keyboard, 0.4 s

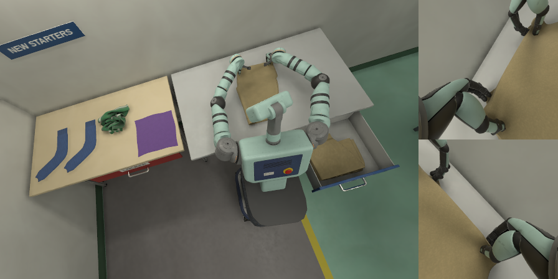R 251 1165 1013, 0 100 3, -19 -3 98, 2, tips 12 35 103, 14 50 105, 4 50 104. L 57 1167 983, -1 100 -4, -14 -4 -99, 51, tips 12 -8 105, 18 -72 105, 4 -72 105. Base. Camera 1986, -13 92 37, 99 14 0

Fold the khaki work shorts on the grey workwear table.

R> x2 L> f2 z4
